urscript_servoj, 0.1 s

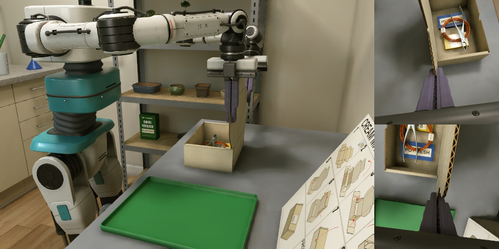R joints 93 26 -88 68 91 -93 -40, 577 -169 188, 2 0 -100, 99 -12 2, 2. L joints 85 26 -80 48 109 -84 -77, 614 147 166, -3 -48 -88, -99 12 -3, 2. Torso joints 405. Base. Camera 626 -1027 454, -19 93 -32, 98 20 -1
servoj([1.6251, 0.4480, -1.5412, 1.1903, 1.5827, -1.6201, -0.7064]) # right
rq_move(251) # right
servoj([1.4761, 0.4565, -1.4034, 0.8390, 1.8990, -1.4594, -1.3426]) # left
rq_move(250) # left
set_torso([0.405])
set_base([0.000, 0.000, 0.0000])

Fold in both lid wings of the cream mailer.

servoj([1.6236, 0.4545, -1.5379, 1.2134, 1.5792, -1.6238, -0.5885]) # right
rq_move(255) # right
servoj([1.4605, 0.5411, -1.4018, 1.0057, 1.8766, -1.3770, -1.1785]) # left
rq_move(255) # left
